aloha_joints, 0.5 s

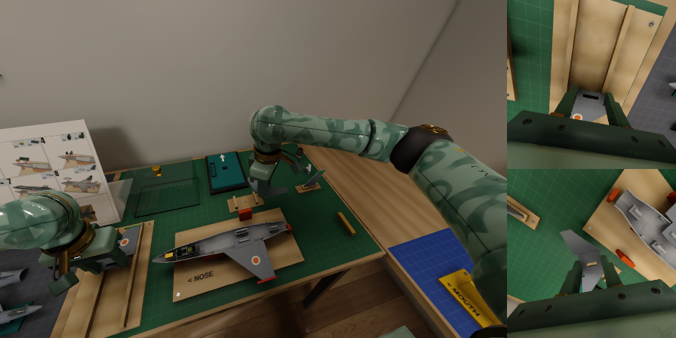R joints 92 36 -82 101 119 -113 51, 510 -150 886, 1 1 -100, -77 63 0, 35. L joints 106 59 -113 120 106 -86 87, 430 265 827, 0 0 -100, 0 100 0, 49. Torso joints 248. Base. Camera 184 -23 1288, 70 -20 -68, -28 -96 0
[1.842, 1.022, -1.969, 2.099, 1.858, -1.495, 1.525, 0.45, 1.599, 0.621, -1.440, 1.766, 2.082, -1.976, 0.897, 0.32, 0.248, 0.000, 0.000, 0.000]

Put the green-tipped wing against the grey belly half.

[1.842, 1.021, -1.969, 2.098, 1.859, -1.497, 1.526, 0.40, 1.654, 0.798, -1.496, 1.884, 2.111, -1.918, 1.402, 0.29, 0.248, 0.000, 0.000, 0.000]
